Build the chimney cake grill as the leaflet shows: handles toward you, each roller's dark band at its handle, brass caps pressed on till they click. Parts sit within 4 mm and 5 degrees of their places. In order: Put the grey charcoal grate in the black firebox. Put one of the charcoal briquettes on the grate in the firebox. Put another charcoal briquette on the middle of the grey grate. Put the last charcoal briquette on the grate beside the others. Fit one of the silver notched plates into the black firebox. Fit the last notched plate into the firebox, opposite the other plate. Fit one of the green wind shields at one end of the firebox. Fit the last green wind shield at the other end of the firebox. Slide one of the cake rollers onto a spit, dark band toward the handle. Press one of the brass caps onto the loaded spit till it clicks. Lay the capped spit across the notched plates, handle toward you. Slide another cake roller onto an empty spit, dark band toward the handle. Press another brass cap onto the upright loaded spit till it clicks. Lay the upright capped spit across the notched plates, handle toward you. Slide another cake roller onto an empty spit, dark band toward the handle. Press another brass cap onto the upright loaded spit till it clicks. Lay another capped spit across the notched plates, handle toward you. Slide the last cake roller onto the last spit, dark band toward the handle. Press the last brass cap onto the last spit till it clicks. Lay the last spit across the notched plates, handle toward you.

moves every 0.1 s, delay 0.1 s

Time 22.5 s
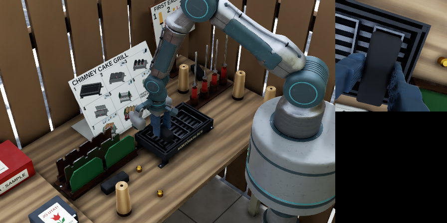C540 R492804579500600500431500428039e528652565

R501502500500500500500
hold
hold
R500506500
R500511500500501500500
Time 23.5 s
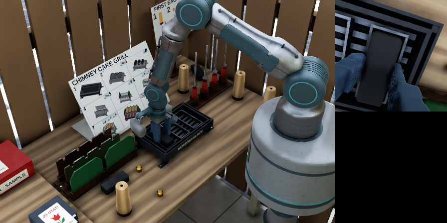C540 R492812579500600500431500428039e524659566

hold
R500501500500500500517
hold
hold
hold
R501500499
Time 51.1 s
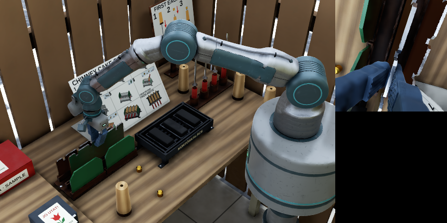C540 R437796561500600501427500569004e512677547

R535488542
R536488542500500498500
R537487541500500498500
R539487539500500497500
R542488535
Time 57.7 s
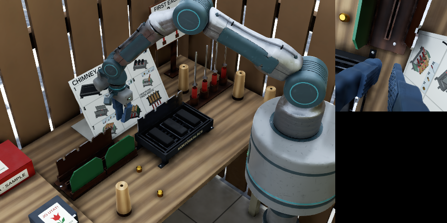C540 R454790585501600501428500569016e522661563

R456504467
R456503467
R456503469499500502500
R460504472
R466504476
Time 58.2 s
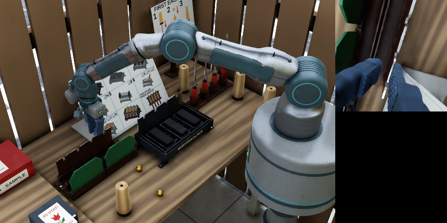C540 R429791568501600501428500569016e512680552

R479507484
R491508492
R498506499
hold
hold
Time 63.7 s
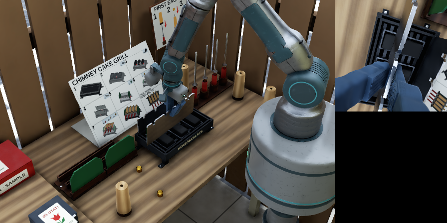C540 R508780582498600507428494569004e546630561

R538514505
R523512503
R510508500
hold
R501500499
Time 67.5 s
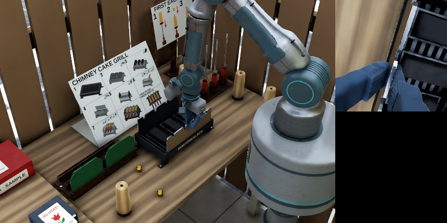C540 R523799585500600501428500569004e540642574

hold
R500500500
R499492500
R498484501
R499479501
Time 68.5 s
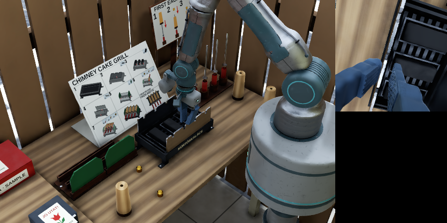C540 R516790583501600501428500569016e544635569

R451502482500500501500
R451503481
R451501480
R451500480
R451499481
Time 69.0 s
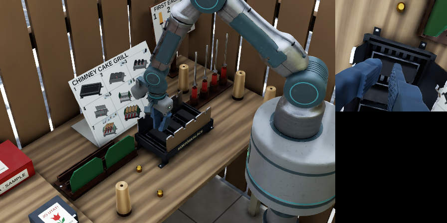C540 R490790574501600501428500569016e533642559

R451499481
R451498481
R452498481
R457499483
R465500486
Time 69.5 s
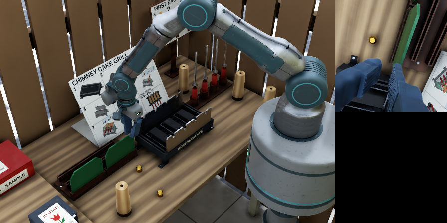C540 R461789564501600501428500569016e522654550

R479504492
R491507497
R498506500
hold
hold
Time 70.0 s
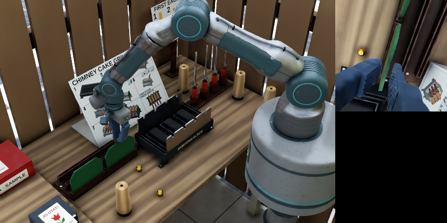C540 R455791562500600501428500569016e520658549

R501500500
hold
hold
R501500500
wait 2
R501510501
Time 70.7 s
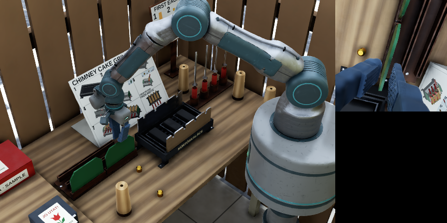C540 R455791562500600501428499569016e520658549

R501520501
R501525500499500500500
R501523500
R502518499
R504512498
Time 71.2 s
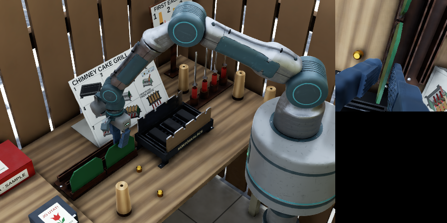C540 R455800562500600500428500569016e517665550

hold
hold
hold
R501500500500499500484
hold
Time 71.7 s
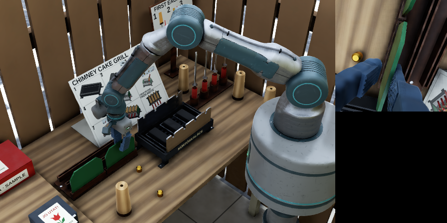C540 R456803561500600500428500569016e516666550

R501501500500500500500
hold
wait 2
R501498499
R501492499
R500485500
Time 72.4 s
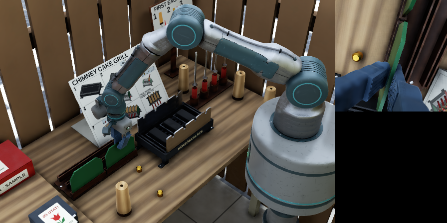C540 R456803561500600500428500569004e516666550

R500480500
R502477501500496500500
R504477501500490499500
R507481503500485499500
R510489505500483499500
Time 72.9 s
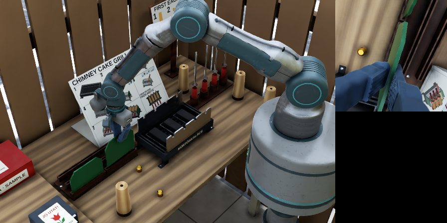C540 R456793561501600500423500564004e519659549

R513494505499482499500
R513494505499481499500
R513493504500481499500
R513493504500482498500
R512492504500482498500
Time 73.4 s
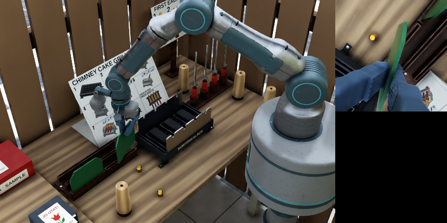C540 R462788564502600500406502534004e523653550

R513491504499481499500
R513491504499481499500
R513491504499481499500
R512492504499482498500
R513492505499482499500
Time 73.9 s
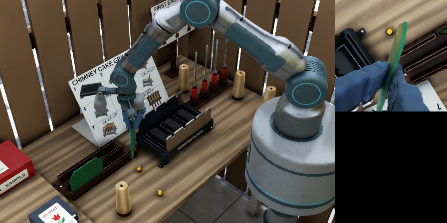C540 R469784566505600500400505496004e527647552

R513493505499481499500
R513493505499481499500
R512493504499482498500
R514494505499482498500
R514496505499481499500
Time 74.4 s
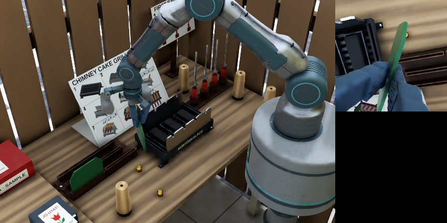C540 R475780568507600500406507466004e530644553

R514497506498481499500
R514501506498482499500
R513505506498482499500
R512509505499485499500
R509515505500490499500
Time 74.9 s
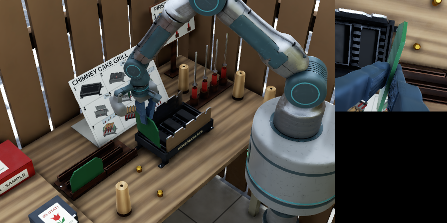C540 R482780571509600500424506435004e533641555

R506514504500494499500
R503508502
hold
hold
hold
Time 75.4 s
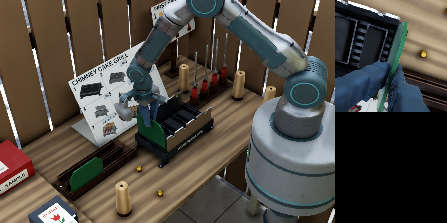C540 R484785573510600500431507428004e531644556

R501503499
R501507499499500501500
R501507499
R501505500
R500503499
hold
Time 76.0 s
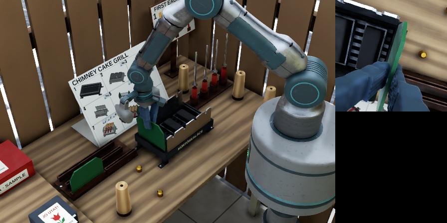C540 R484787573509600500431506428004e530645557

R499502498
R499502498
R499503500499500500500
R500502503498500501500
R501503504497500503500
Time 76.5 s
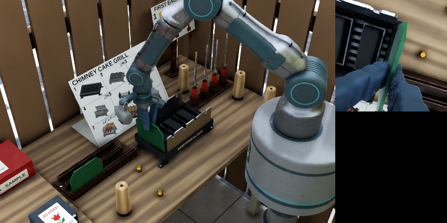C540 R483788572509600500431506428004e529646557

R501504504498500503500
R502506503499500503500
R504508501500500503500
R504510499501500504500
R504511498503500503500
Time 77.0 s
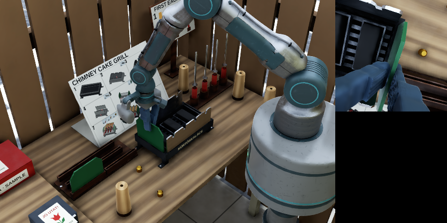C540 R484791574504600496431500428004e530647560

R503511497503500502500
R503509498
R502505499500500501500
hold
R501501500500500500500
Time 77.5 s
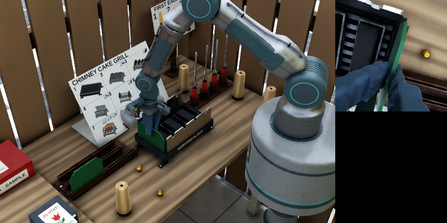C540 R485796573500600500431500428004e528648559

hold
hold
R501501500500500500510
hold
hold
hold
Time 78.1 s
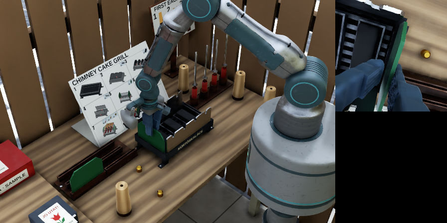C540 R485796573500600500431500428016e528648559

R501499499
R500494498
R499487497
R499479498
R500474499500501500500
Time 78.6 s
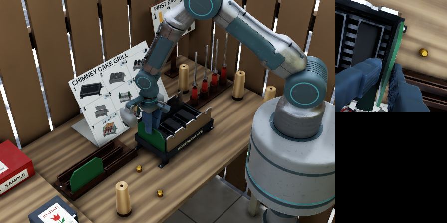C540 R484792572500600500431500428016e529646558

R496470497500504500500
R491468493500509500500
R485475488500514500500
R481484485500517500500
R478493483500518500500
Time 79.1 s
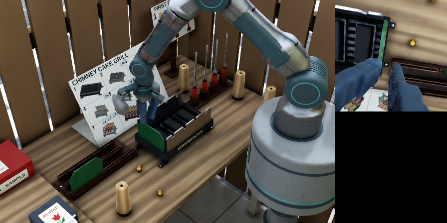C540 R479778569500600500420500440016e535638554

R477497483500518500500
R477500483500518500500
R478502482500518500500
R478503482500518500500
R478504483500518500500
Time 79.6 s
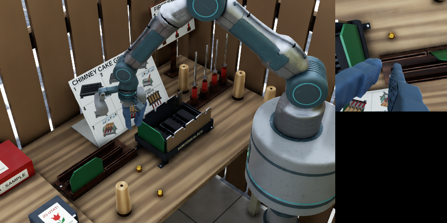C540 R467776560500600500405500470016e530642548

R477503483500517501500
R477503483500517501500
R477502483500518501500
R478502483500518501500
R478500483500518501500
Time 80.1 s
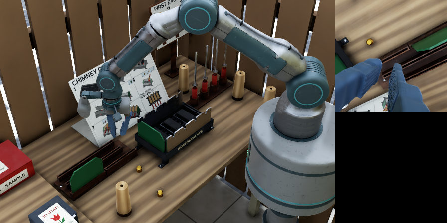C540 R452778550500600501400500506016e523651542

R477500483500518500500
R477500483500518500500
R477500483500518501500
R477500483500518501500
R477501483500518501500
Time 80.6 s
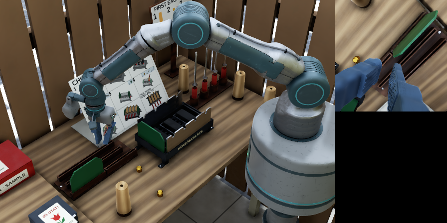C540 R441778542500600501407500536016e519658538

R478505483500518501500
R479509485500517500500
R481517486500517500500
R483525488500516501500
R490528493500510501500
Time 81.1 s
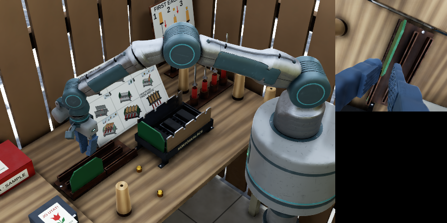C540 R429783534501600501423500564016e513672533

R496525498500504501500
R500514500
hold
hold
hold
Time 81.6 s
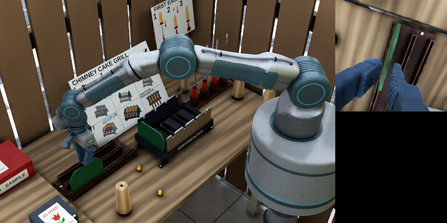C540 R427791533500600501428499569016e510681532

R502510500
R502520500499500500500
R501526500
R500523500
R503517499
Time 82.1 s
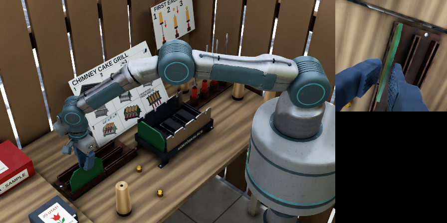C540 R427800532501600500428500569016e508688532

R504510498
hold
hold
R501500500
hold
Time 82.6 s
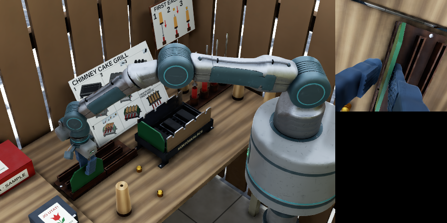C540 R427803532500600500428500569016e508689532

R501500500500500500484
hold
hold
hold
hold
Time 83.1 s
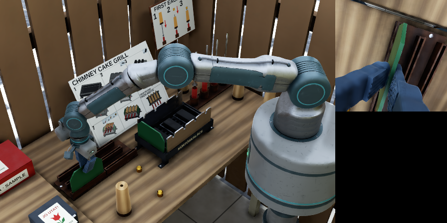C540 R427803532500600500428500569004e508689532

R501495500
R502488500
R502481500
R503477502
R507469508
R514462516500499500500
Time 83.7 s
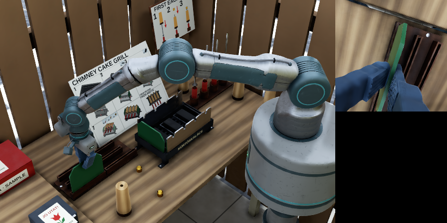C540 R428796532500600500428500569004e509683532

R521460526499496500500
R527465533499492500500
R531470537499488499500
R532473538500484499500
R533476539500483500500
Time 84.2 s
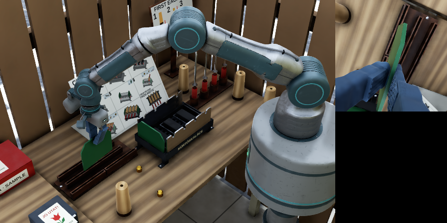C540 R439778545500600499420500560004e518660540

R535478539499483500500
R537480540499482499500
R537483539499482499500
R538486538499483500500
R539487538499483500500
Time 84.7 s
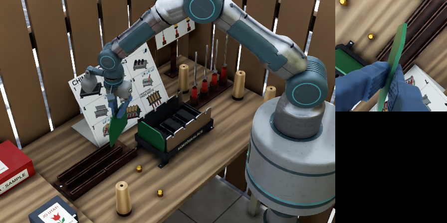C540 R458767566500600498405501531004e530643551

R541489538499483500500
R542492537499483500500
R543494535499483500500
R544495534500482500500
R544496534500482500500
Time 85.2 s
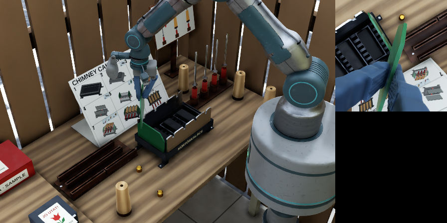C540 R479761586500600495400500500004e543632561

R545497534499483500500
R545498534499483500500
R545498533499482500500
R545499532499482500500
R546500533499483501500
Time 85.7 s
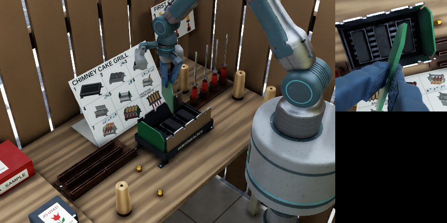C540 R503760603500600493405498468004e556626570

R546502533500483501500
R544506532500483501500
R541516529499483500500
R536527525499484500500
R525540515500487500500
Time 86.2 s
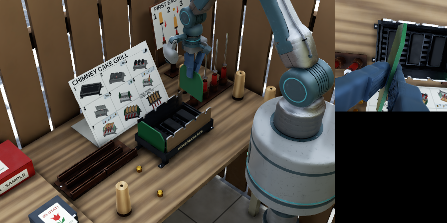C540 R527763620500600491421495440004e567625580

R513547505500490500500
R503542498
R499530496501498500500
R499515496
hold
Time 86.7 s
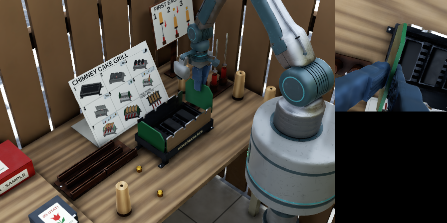C540 R534783624502600491431495428004e562637592

R500500499
hold
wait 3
R500500498
hold
hold
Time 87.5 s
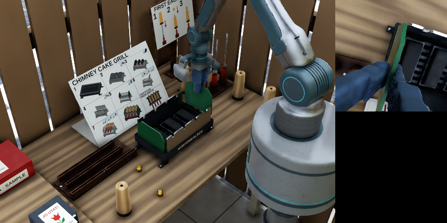C540 R533784623501600491431495428004e561638592

hold
R500504500499500501500
R499508500
R500508499
R500506499
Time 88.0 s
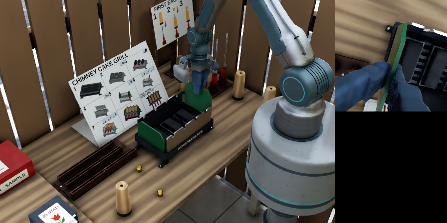C540 R533787623501600490431493428004e560639594

R501503499
R502502500
R503503501
R503503501
R500503501501500499500
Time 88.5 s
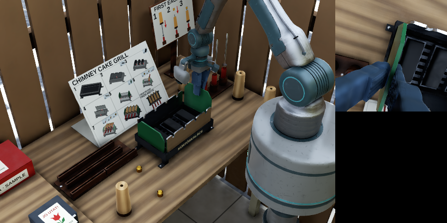C540 R533788624500600491431493428004e560640594

R497502500502501499500
R496503499503501498500
R497504499503500498500
R498506498503499499500
R499508497503500501500
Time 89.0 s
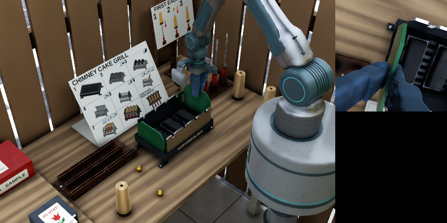C540 R532790624503600493430497428004e558641594

R501510497504500502500
R503511497504500503500
R503511497503500503500
R502509498
R502505498
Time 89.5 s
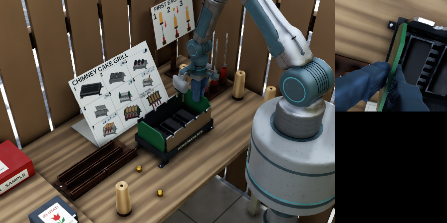C540 R532795623500600499431499428004e556643595

R501502499
R501502499500500500500
hold
R501502499500500500540
R501502499500500500540
R501502499500500500540
R501502499500500500540
R501501499500500500533
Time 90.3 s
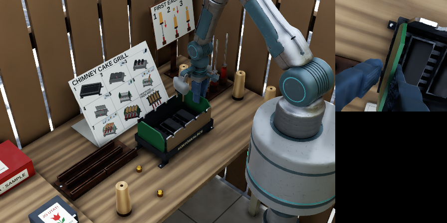C540 R533796622499600500431499428040e556644595

hold
hold
hold
R500499498
R499493497
R499486497
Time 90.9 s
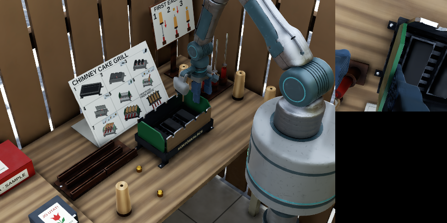C540 R533796622500600500431499428060e556644595

R499479498
R500474499
R501465500
R501458501
R499452505500499500500
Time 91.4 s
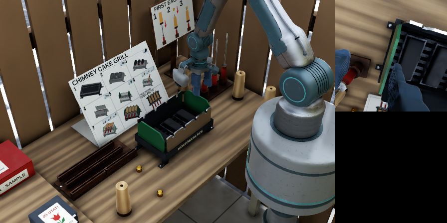C540 R532784622499600500431499428060e560635589

R498451510500498500500
R496452518501497499500
R495457525501497499500
R491469536501497499500
R489482544500497499500
